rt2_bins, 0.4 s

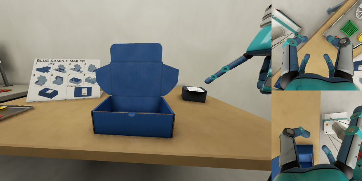R 358 -272 157, -1 0 -100, -65 76 1, 46, tips 0 -30 111, 97 0 108, 0 29 111, -97 0 108. L 388 521 128, 0 0 -100, 7 100 0, 67, tips 0 42 123, 39 0 123, 0 -39 123, -38 0 123. Base. Head 0 14. Camera 171 0 207, 97 0 -25, 0 -100 0

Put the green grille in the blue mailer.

0 128 128 128 128 128 128 162 128 128 128 128 128 128 128 128 128 128 128 128 130 195 95 127 127 153 114 128 128 128 128 128 128 128 128 128 128 128 128 128 128 128 128 128
